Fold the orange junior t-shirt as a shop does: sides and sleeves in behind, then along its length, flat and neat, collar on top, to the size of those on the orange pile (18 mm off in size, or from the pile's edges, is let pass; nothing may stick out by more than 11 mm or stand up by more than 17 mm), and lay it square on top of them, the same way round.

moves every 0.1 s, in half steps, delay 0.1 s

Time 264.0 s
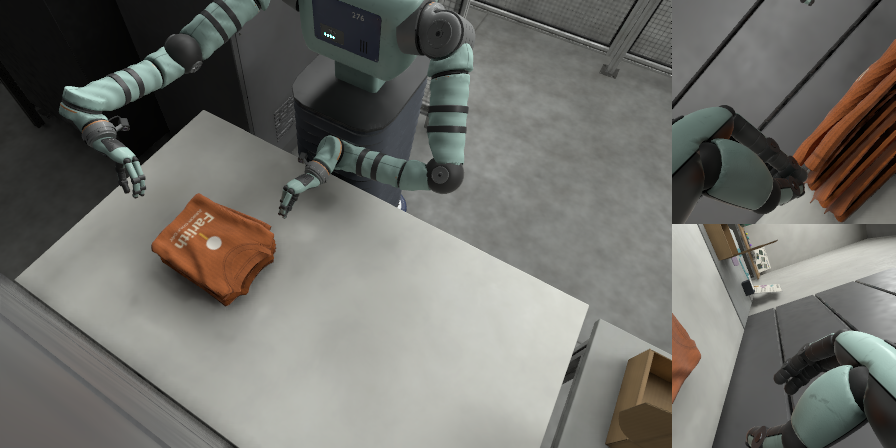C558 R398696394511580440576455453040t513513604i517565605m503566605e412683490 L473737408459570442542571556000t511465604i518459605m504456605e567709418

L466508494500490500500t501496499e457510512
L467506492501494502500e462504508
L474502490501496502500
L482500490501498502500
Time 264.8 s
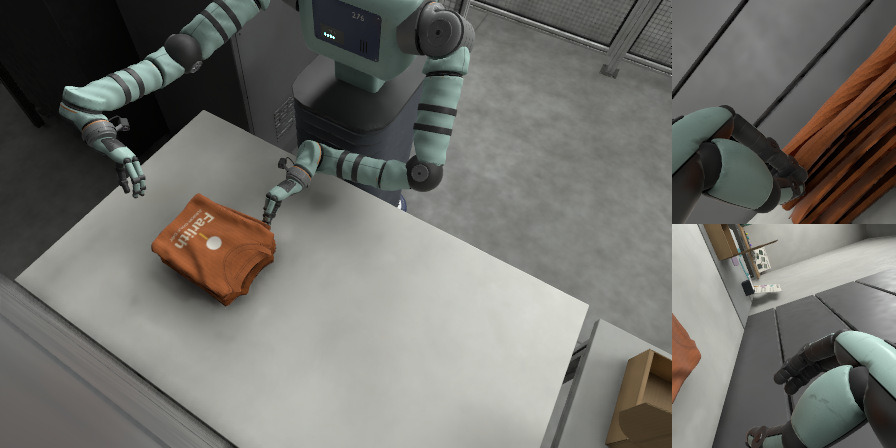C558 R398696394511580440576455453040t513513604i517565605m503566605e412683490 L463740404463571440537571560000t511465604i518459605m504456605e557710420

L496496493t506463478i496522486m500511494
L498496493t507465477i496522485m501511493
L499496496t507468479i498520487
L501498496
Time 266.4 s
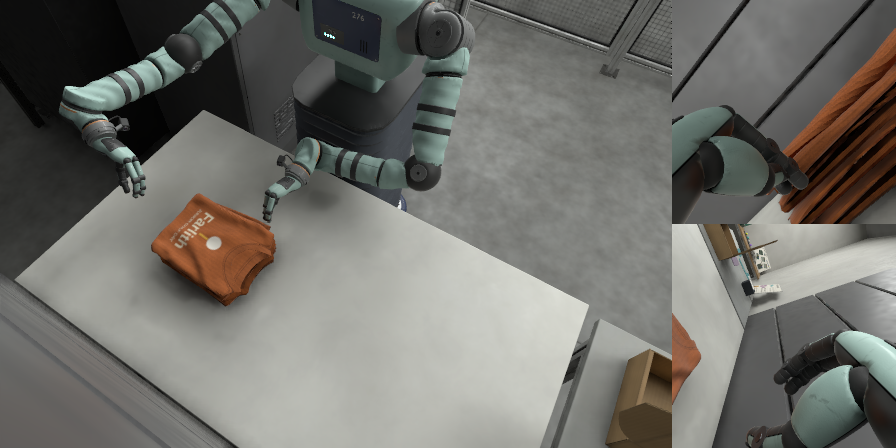C558 R398696394511580440576455453040t513513604i517565605m503566605e412683490 L462739407463571440537571560000t510450599i517465603m502458604e557712422

L496494522
L497494512t503504502i500499500m502501500
hold
L501496502t505485490i498514492m502508496
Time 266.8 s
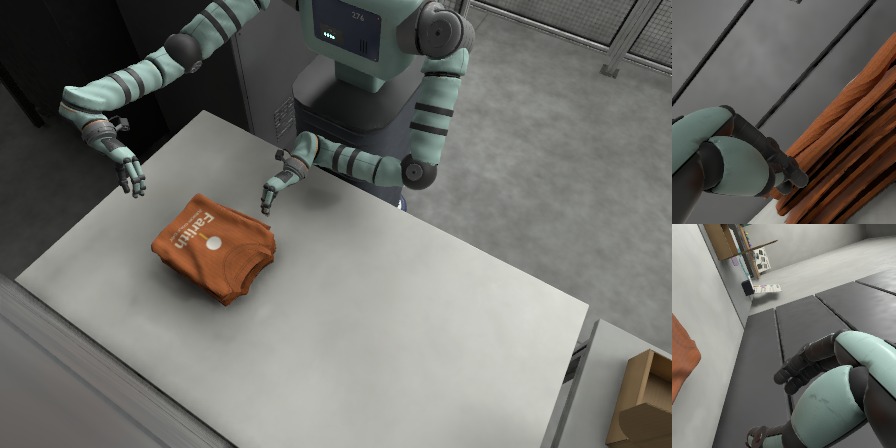C558 R397696394511580440576455453040t513513604i517565605m503566605e412683490 L461739411463571440537571560000t511452601i518462604m503457605e555713423

Lt505483489i498516491m501509495
Lt503489493i499511493m500507496
Lt502497500i500505496m500504498
Lt502503503i502499498m501501500
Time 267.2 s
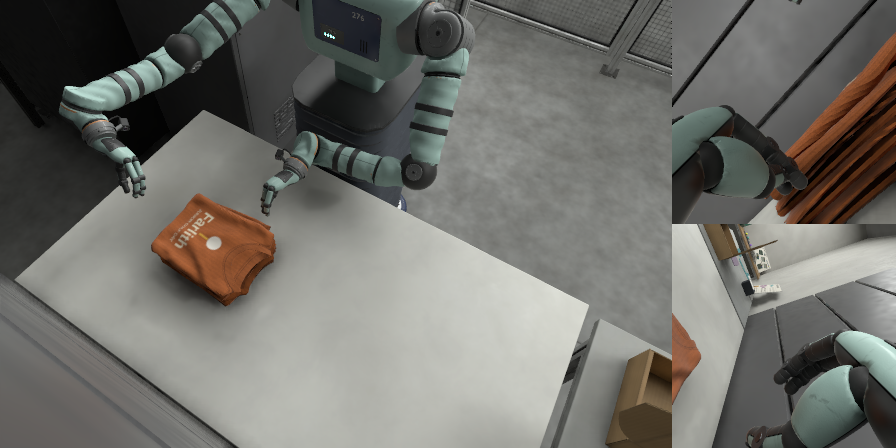C558 R398696394511580440576455453040t513513604i517565605m503566605e412683490 L461739411463571440537571560000t510451600i518465601m502458604e555713423

Lt501509505i502495501m502499501
Lt499513504i500493501m501498501
Li500495501
Lt498511503
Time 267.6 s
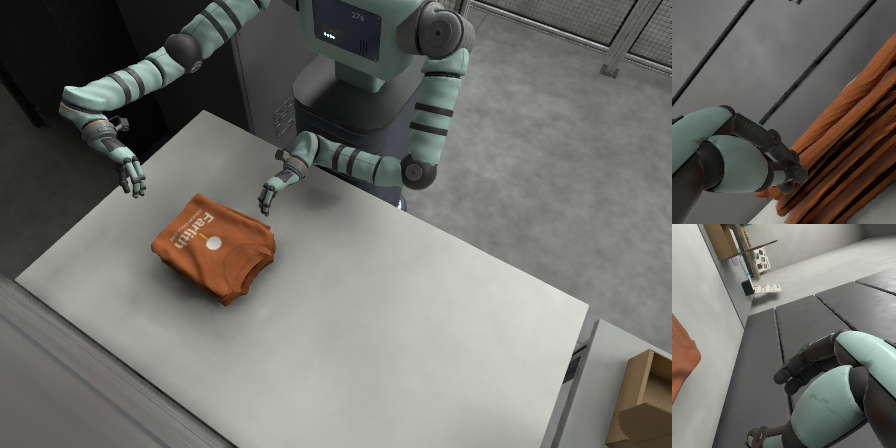C558 R398696394511580440576455453040t513513604i517565605m503566605e412683490 L461739411463571440537571560000t512453602i519461601m503457605e555713423

Lt498508503i501499501m500500499
L504498501t498510503i502500500m500498500
L504500501499500502500t497519505i503492502m499490501
L504502501498500501500t497526506i502478503m500481502
L504502501498500501500t497529505i502475502m499479501
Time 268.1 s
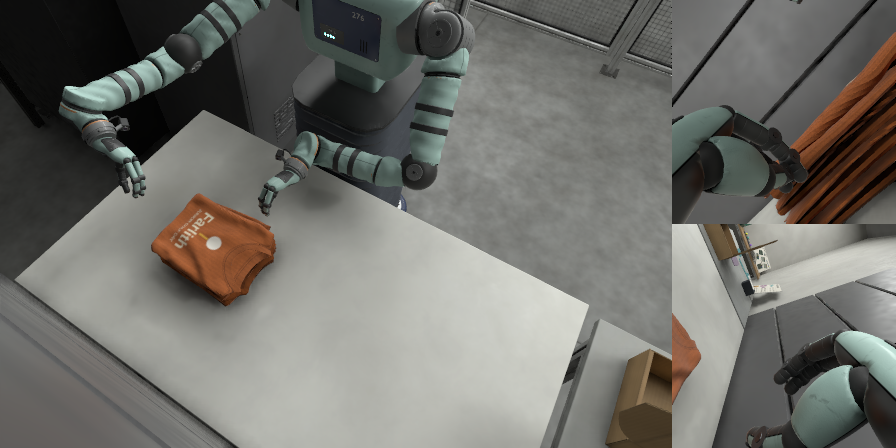C558 R398696394511580440576455453040t513513604i517565605m503566605e412683490 L461739411463570439536571560000t511458603i521458602m503453605e555713424

L504502501498500501500t499523501i500480501m501486500
L504504501498500501500t501513499m501493499
L506504502498500501500i498496501
L506504500497500503500t502503499i497499501
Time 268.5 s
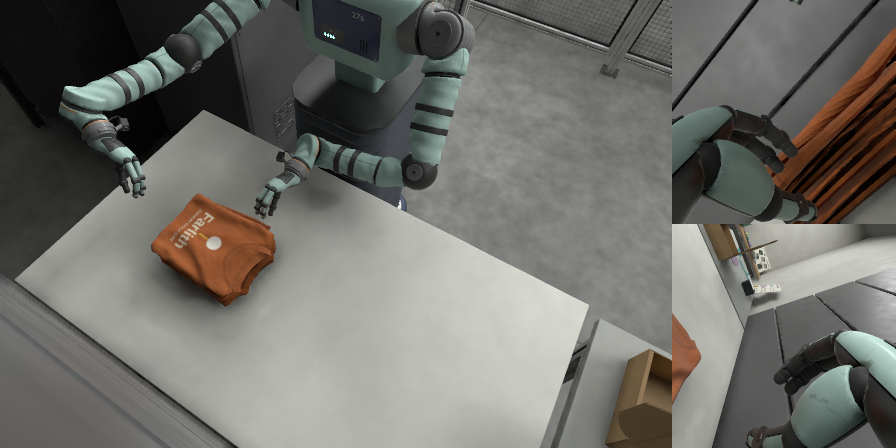C558 R398696394511580440576455453040t513513604i517565605m503566605e412683490 L462740411462569438536573559038t510485606i522434604m503435606e556714424

L506504500
L504504501498502501500t501501499
L504504501496502501500t501500499
L504504501498500501500i499500500
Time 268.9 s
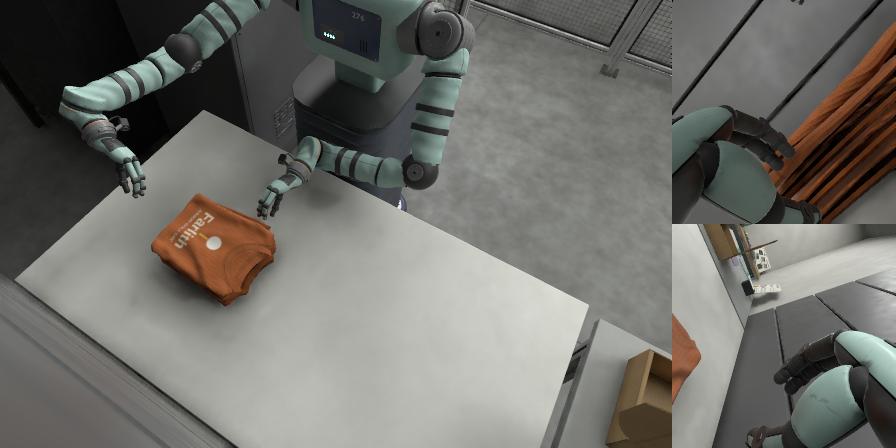C558 R398696394511580440576455453040t513513604i517565605m503566605e412683490 L463742411461567437535574557041t511487606i519434605m503434605e556714424

L506504502498500501500
L506502502498500501500
L504502499498500501500t501500500
L504502501497500503500
